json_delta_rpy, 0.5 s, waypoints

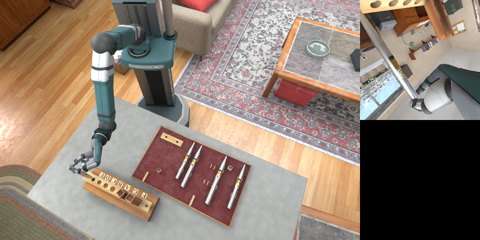R 795 -116 319, 66 -66 36, 71 71 2, 4, tips 14 33 124, 15 60 126, 7 45 66. Base. Camera 975 362 1154, -44 -8 -89, -8 100 -5

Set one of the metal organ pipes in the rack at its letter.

{"arm": {"position": {"x": -0.6, "y": 0.0, "z": -9.0}, "rotation": {"roll": -0.4, "pitch": 0.1, "yaw": 0.1}, "grip": 0.00, "thumb": {"thumb_x": 0.2, "thumb_y": 5.0, "thumb_z": -1.2}, "index": {"index_x": 0.9, "index_y": -5.2, "index_z": -1.3}, "middle": {"middle_x": 0.0, "middle_y": 0.0, "middle_z": -0.4}}, "base": {"forward": 0.1, "left": 0.0, "turn_left": 0.0}}
